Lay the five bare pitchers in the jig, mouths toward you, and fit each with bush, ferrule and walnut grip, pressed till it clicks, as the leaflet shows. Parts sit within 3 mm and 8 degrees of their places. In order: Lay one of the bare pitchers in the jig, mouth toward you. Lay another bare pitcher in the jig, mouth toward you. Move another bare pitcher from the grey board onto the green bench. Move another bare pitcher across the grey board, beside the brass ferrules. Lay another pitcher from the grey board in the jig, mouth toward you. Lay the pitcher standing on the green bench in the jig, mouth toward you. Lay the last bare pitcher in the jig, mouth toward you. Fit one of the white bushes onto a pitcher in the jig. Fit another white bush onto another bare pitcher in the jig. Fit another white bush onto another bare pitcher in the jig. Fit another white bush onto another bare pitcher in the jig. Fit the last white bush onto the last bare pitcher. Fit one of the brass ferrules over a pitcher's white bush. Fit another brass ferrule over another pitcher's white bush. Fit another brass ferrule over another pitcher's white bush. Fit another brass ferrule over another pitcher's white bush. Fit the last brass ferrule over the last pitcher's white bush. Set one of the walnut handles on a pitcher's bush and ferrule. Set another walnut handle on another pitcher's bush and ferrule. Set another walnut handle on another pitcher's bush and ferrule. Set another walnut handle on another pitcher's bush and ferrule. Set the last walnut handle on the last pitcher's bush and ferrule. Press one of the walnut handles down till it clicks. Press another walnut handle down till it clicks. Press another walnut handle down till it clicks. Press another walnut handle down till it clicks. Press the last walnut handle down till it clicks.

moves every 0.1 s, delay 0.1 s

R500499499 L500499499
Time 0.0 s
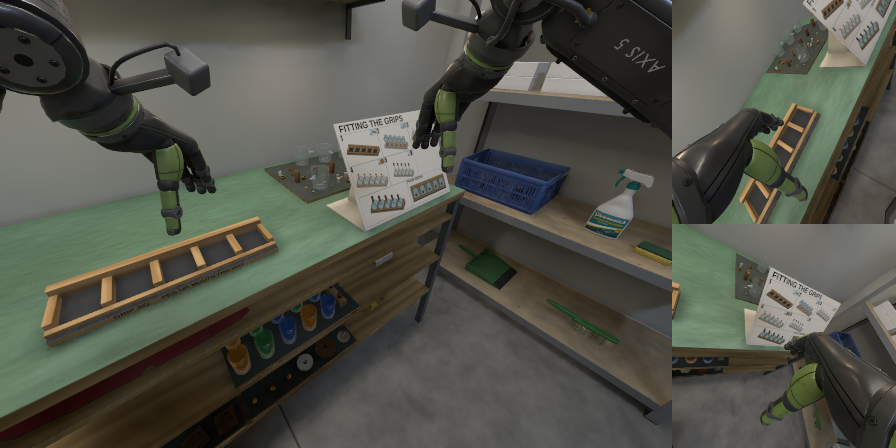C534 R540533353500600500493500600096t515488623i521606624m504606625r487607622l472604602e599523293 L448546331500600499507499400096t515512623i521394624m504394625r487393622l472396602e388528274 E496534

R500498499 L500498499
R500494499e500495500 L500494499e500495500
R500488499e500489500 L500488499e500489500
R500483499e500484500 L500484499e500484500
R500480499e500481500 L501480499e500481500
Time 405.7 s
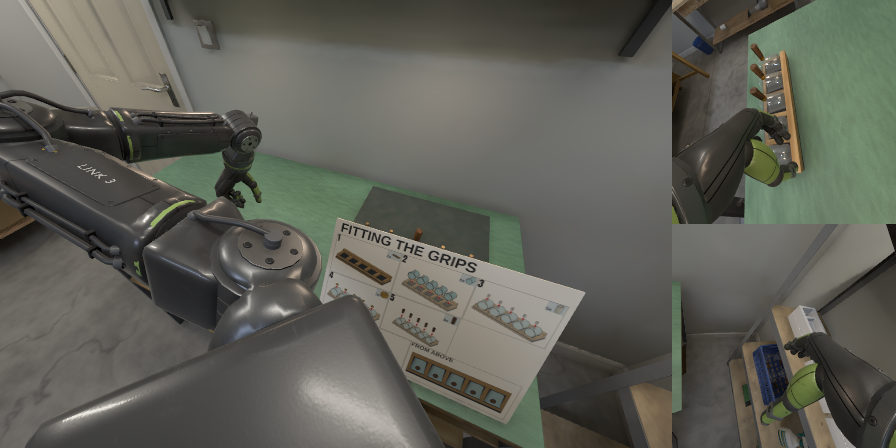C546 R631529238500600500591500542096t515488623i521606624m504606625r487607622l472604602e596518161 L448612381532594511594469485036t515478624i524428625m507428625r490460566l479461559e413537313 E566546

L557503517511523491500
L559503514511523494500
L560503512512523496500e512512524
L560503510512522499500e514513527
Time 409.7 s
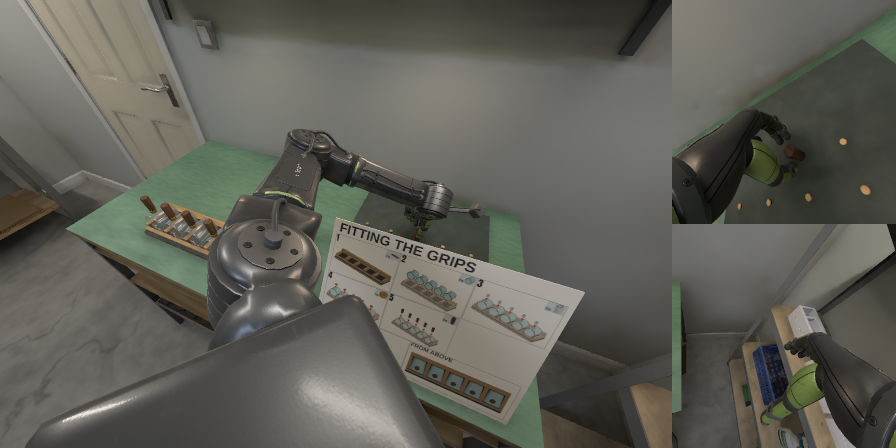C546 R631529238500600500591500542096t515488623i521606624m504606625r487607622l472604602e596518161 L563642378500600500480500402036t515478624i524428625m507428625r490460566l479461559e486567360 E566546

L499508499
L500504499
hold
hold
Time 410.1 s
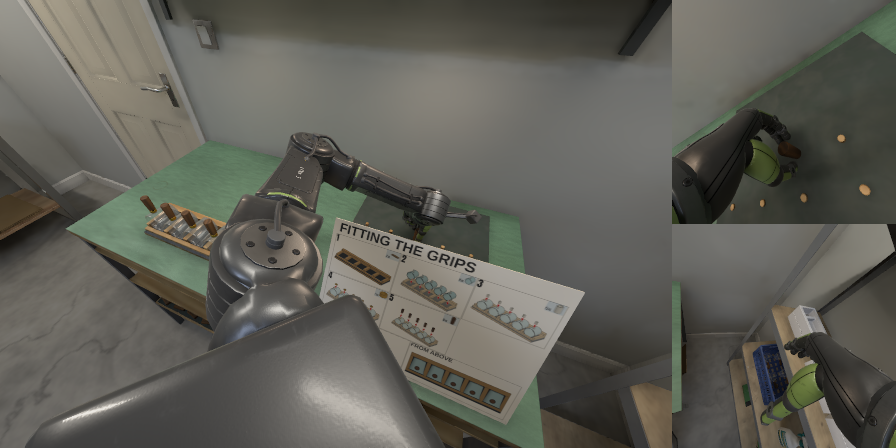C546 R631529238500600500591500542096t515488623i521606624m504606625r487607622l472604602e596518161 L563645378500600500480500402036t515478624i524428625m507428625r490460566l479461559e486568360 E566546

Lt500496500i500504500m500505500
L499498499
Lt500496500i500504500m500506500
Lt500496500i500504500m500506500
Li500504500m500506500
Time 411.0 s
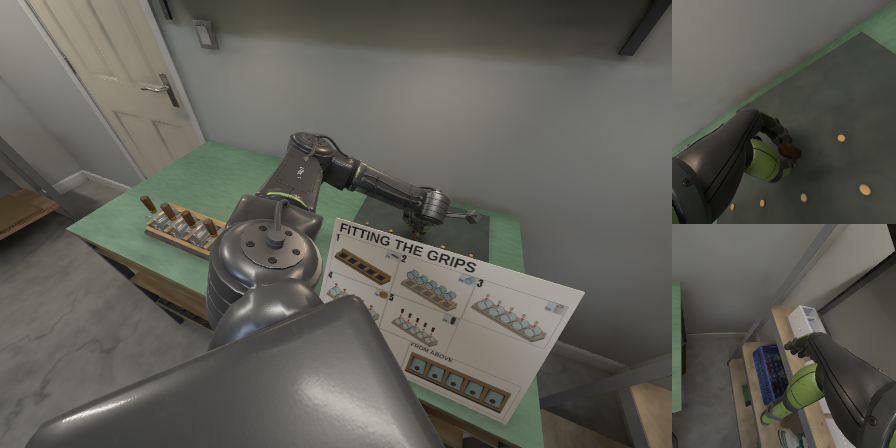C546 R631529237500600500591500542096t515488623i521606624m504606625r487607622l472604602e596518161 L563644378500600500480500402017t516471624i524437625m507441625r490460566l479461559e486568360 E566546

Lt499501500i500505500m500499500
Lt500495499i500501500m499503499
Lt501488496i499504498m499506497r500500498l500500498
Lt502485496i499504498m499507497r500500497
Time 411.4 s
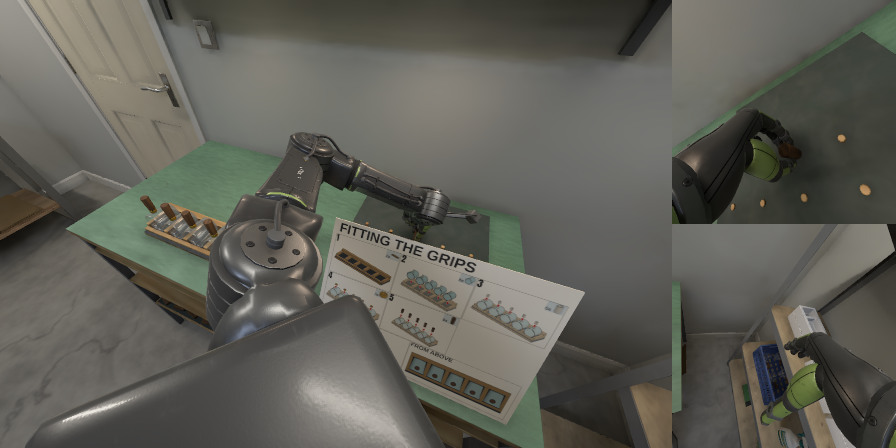C546 R631529238500600500591500542096t515488623i521606624m504606625r487607622l472604602e596518161 L563644378500600500480500402016t515471624i524439626m506442625r490460566l479461559e486568360 E566546

Li499506498l501500497
Lt501488497i499507498m500506498r500500497
Li498508497r500500497l501499498
Li498509497r500500497l500499498
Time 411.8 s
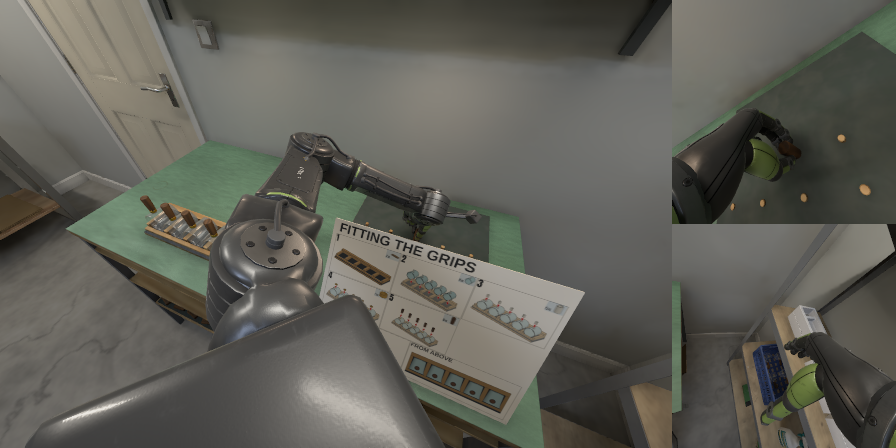C546 R631529238500600500591500542096t515488623i521606624m504606625r487607622l472604602e596518161 L563644378500600500480500402012t516468624i524438625m506444625r490460562l479461556e486568360 E566546

L500497499
L499489499r500500497l500500498
L499478499
L499471499t500488496r500499497l500499498
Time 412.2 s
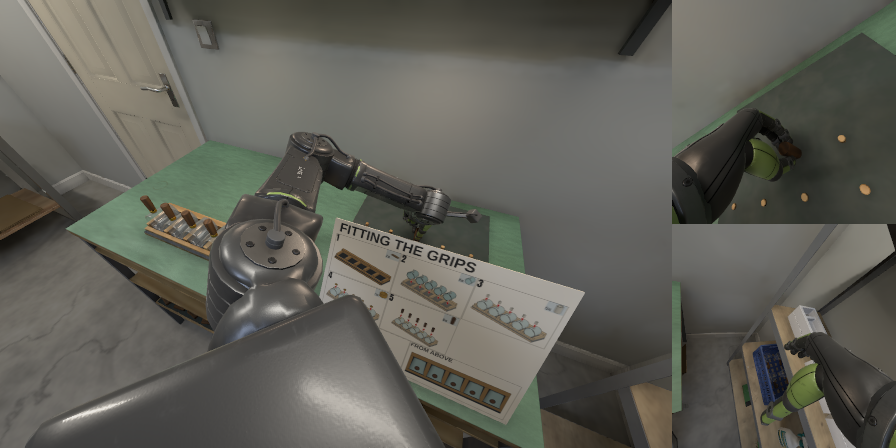C546 R631529238500600499591500542096t515488623i521606624m504606625r487607622l472604602e596518161 L563642378500600500480500402012t516468624i524438625m506444625r490460559l479460553e485567360 E566546

L498466499
L492457499499497500500
L482452501498493500500t501487496r499499499l500499499e483481502
L463466503496487501500
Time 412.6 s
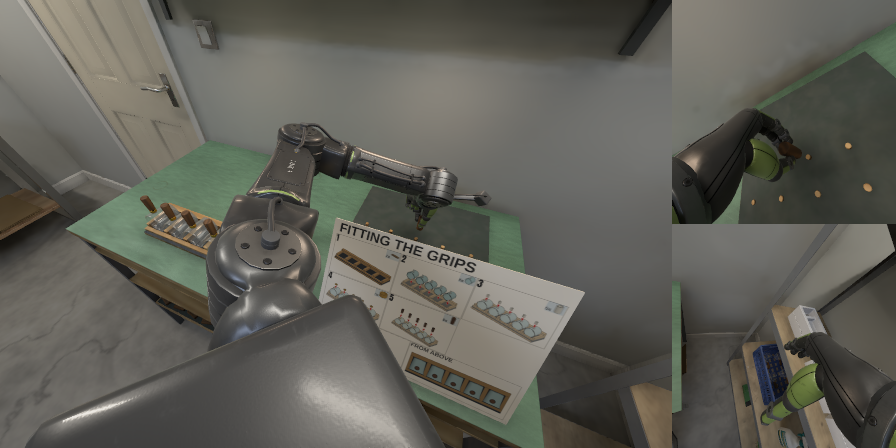C546 R631529237500600500591500542096t515488623i521606624m504606625r487607622l472604602e595518161 L561625378500600499484499401012t515468624i524438625m506444625r490459557l478459552e479561361 E566546

L446483505493480502500t501486496i498509497m500505498r500499499
L439492505493477502500r500498499
L437494503494476502500
L437494501495475502500
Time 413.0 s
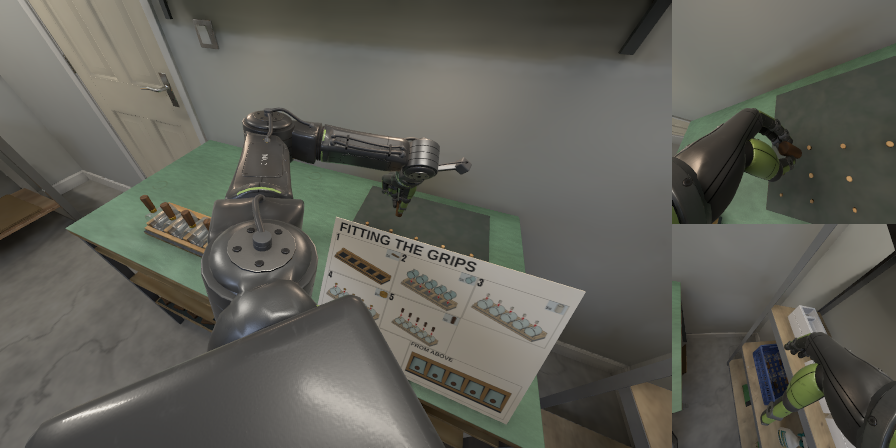C546 R631529237500600500591500542096t515488623i521606624m504606625r487607622l472604602e596518161 L538617380500600491513491401012t516468624i524438625m506444625r490457556l478458551e463556359 E566546

L437494499496475502500
L437494496496475502500
L437494493497474502500
L437494492498474503500
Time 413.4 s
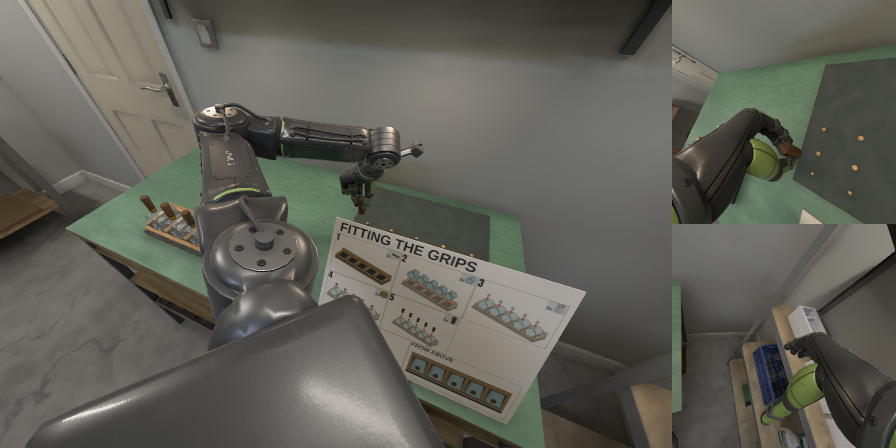C546 R631529238500600500591500542096t515488623i521606624m504606625r487607622l472604602e596518161 L511614379502599486549486414012t516468624i524438625m506444625r490457556l478458551e445552351 E566546

L437494490499474503500
L438494487500474503500e463493473
L439495485501475503500e465489470
L439495484501475503500e471473468
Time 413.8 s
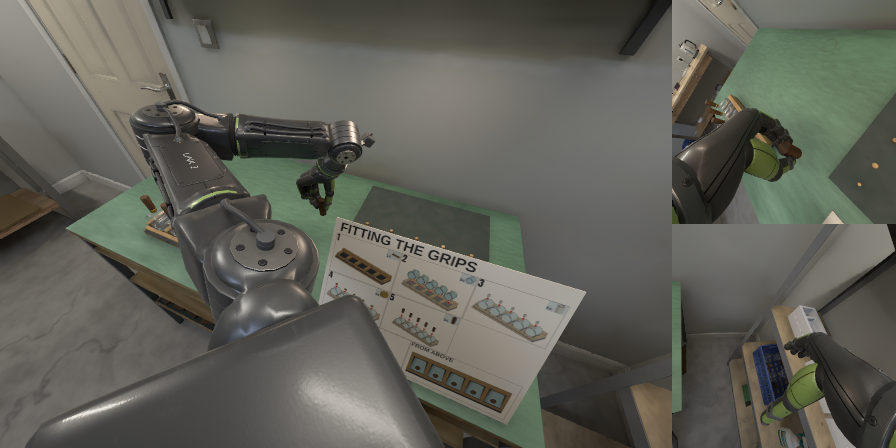C546 R631529238500600500591500542096t515488623i521606624m504606625r487607622l472604602e596518161 L484613374505599487579488439012t516468624i524438625m506444625r490457556l478458551e429548339 E566546

L440494482502475504500e475470467
L441493480503475504500e476475464
L443494480503476503500e480474463
L446494480504478503500
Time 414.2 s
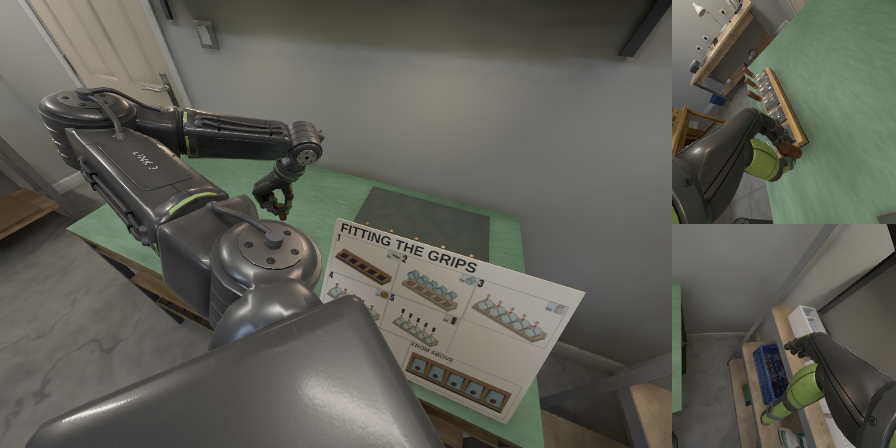C546 R631529238500600500591500542096t515488623i521606624m504606625r487607622l472604602e596518161 L458610367504600492596494473012t516468624i524438625m506444625r490457556l478458551e418535323 E566546

L453494481504480503500
L461495483503483503500
L470497487502487503500
L482502492501492502500
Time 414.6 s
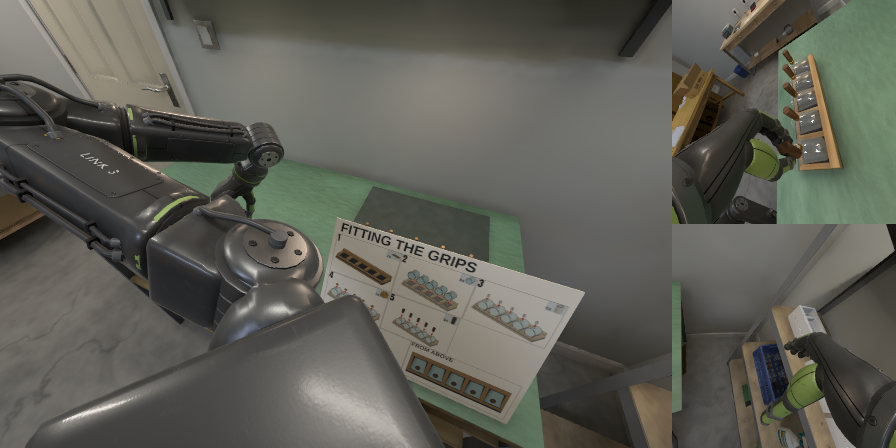C546 R631529238500600500591500542096t515488623i521606624m504606625r487607622l472604602e597518161 L438608360501600499600499501012t516468624i524438625m506444625r490457556l478458551e414530311 E566546

L492506496
L498506499
L499503499501499501500
hold
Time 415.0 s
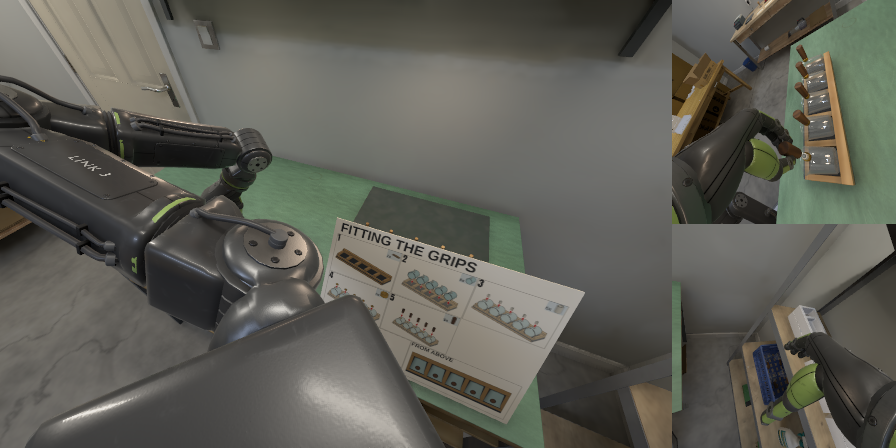C546 R631529238500600500591500542096t515488623i521606624m504606625r487607622l472604602e596518161 L434611358500600500600500506012t516468624i524438625m506444625r490457556l478458551e413530310 E566546

L501499499500500500500
Lt500486496i498510497
hold
hold
hold
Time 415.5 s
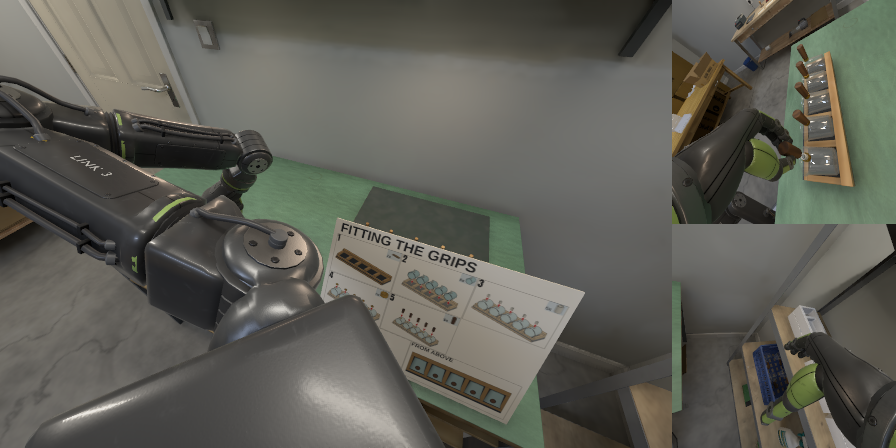C546 R631529238500600500591500542096t515488623i521606624m504606625r487607622l472604602e596518161 L434611358500600500600500506012t515468624i523438625m506444625r490457556l478458551e413530310 E566546

hold
L501499499
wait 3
L502501499498500503500
L503504500495500506500
L504506501493500508500
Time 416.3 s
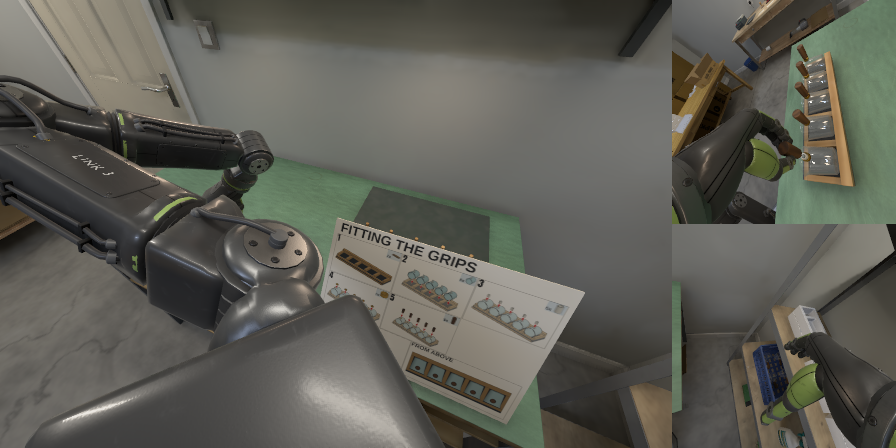C546 R631529238500600500591500542096t515488623i521606624m504606625r487607622l472604602e597518161 L435612358497600498600503506012t515468624i523438625m506444625r490457556l478458551e415531315 E566546

L504507502492500509500
L503507501493501508500e516499526
L502506500495500506500e515497521
L501507499498500504500
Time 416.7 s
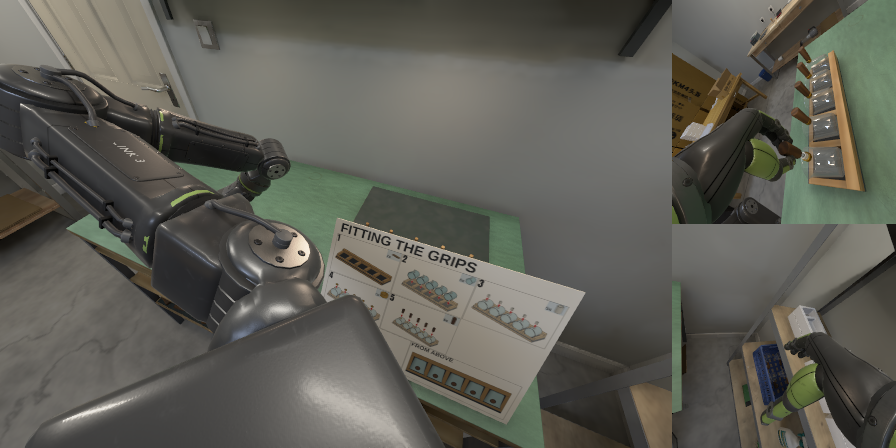C546 R631529238500600499591500542096t515488623i521606624m504606625r487607622l472604602e596518161 L435615358485598487599516504012t515468624i523438625m506444625r490457556l478458551e421530325 E566546

L501508499
L500505499500500500500
hold
hold
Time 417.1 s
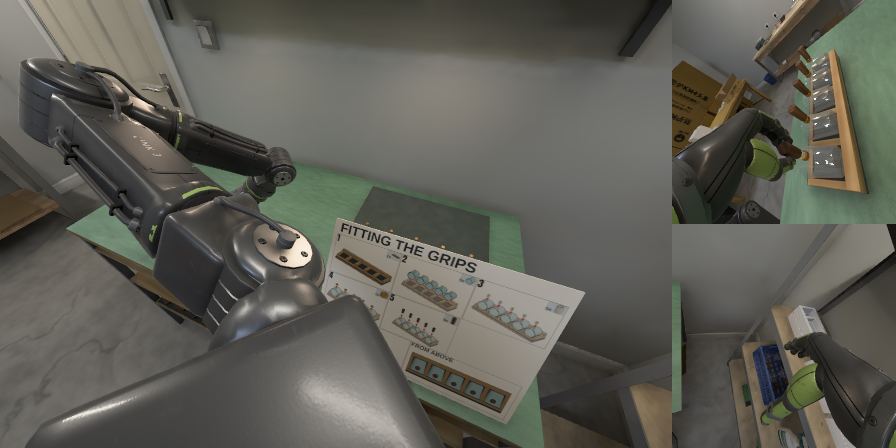C546 R631529238500600500591500542096t515488623i521606624m504606625r487607622l472604602e596518161 L436618359483597486598518505012t515468624i523438625m506444625r490457556l478458551e423531328 E566546

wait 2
L500500499
L500502500
L500503500
L499503498
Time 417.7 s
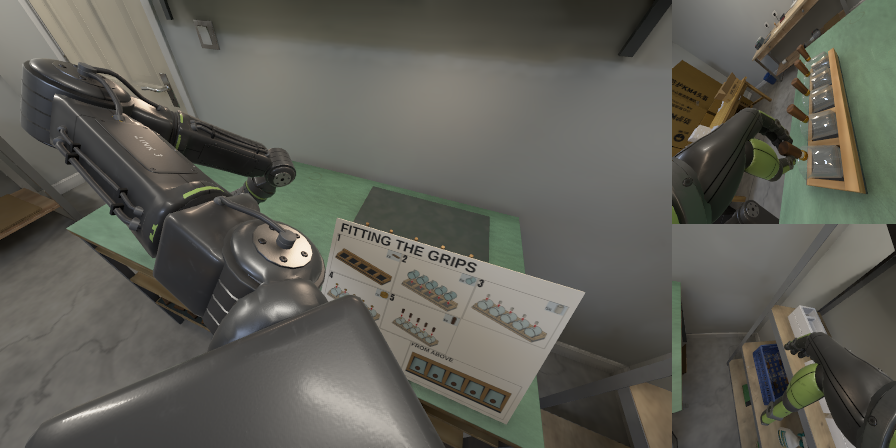C546 R631529238500600500591500542096t515488623i521606624m504606625r487607622l472604602e596518161 L436619359483597486598518505012t515468624i523438625m506444625r490457556l478458551e423532328 E566546

L498502497501500499500
L497501496503500497500
L496501495505500495500
L496501495507500494500
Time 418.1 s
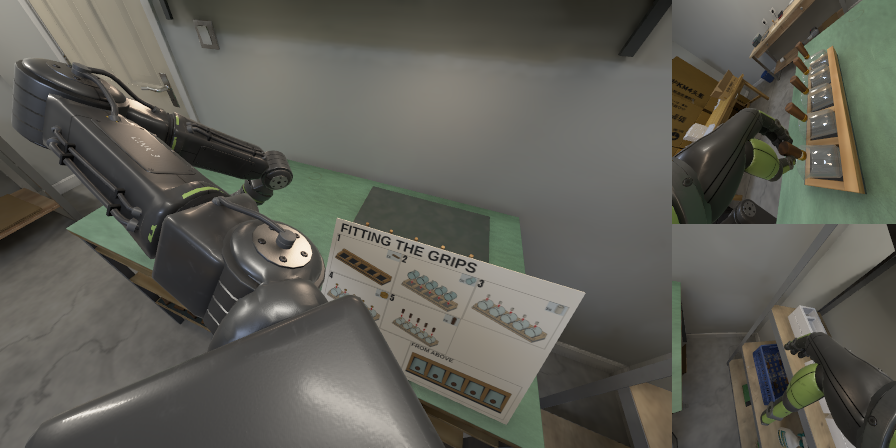C546 R631529238500600500591500542096t515488623i521606624m504606625r487607622l472604602e596518161 L434621358487599490599514505012t515468624i523438625m506444625r490457556l478458551e421531325 E566546

L497500496507500493500
L498500497507500493500
L499501498506500495500
hold
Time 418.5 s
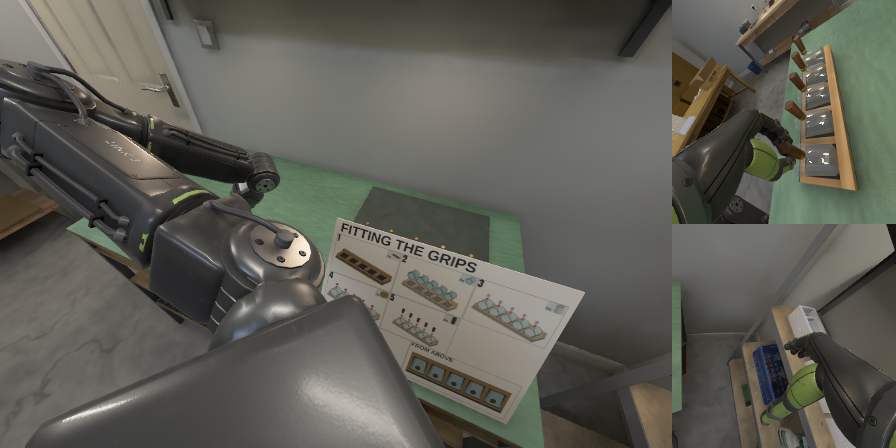C546 R631529238500600500591500542096t515488623i521606624m504606625r487607622l472604602e596518161 L434621357496600500600504506012t515468624i523438625m506444625r490457556l478458551e417529318 E566546

L501500500501500499500
L501501500
hold
hold
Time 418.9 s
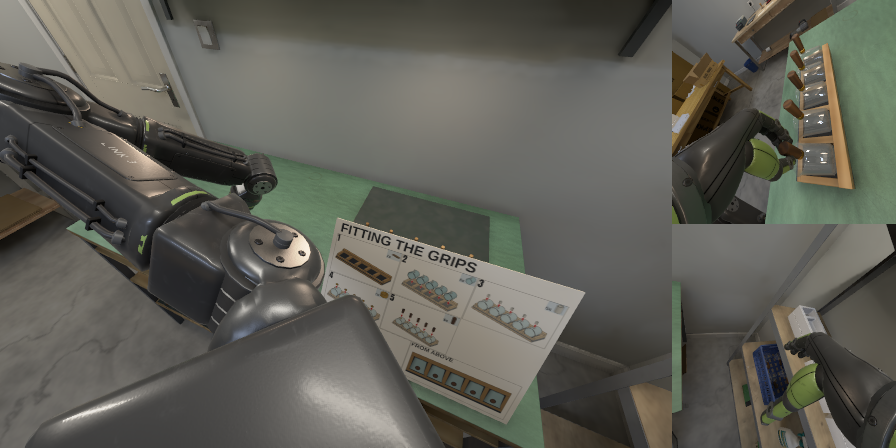C546 R631529238500600500591500542096t515488623i521606624m504606625r487607622l472604602e596518161 L434622357497600501600503506012t515468624i523438625m506444625r490457556l478458551e417529318 E566546

Lt500490497i499508497m500503498
Lt500497499i500503499m500501499
Lt500501500i500499500m500499500
Lt500503500i499496500m500497500
